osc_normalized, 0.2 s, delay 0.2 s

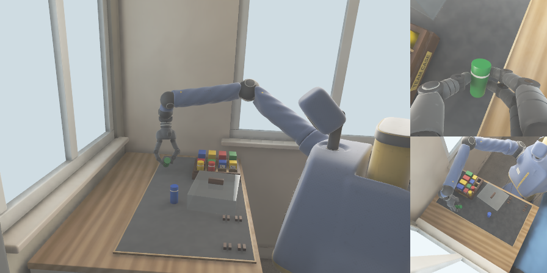R 860 19 83, -26 22 -94, 59 81 2, 30, tips 0 -25 176, 15 28 178, -15 26 178. Base. Camera -148 1041 672, 57 -77 -30, -79 -61 4

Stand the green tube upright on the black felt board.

[-0.045, 0.079, -0.014, 0.206, 0.214, -0.066, 0.80, 0.000, 0.000, 0.000, 0.000, 0.000, 0.000, 0.000, 0.000, 0.000, 0.000, 0.000, 0.000]
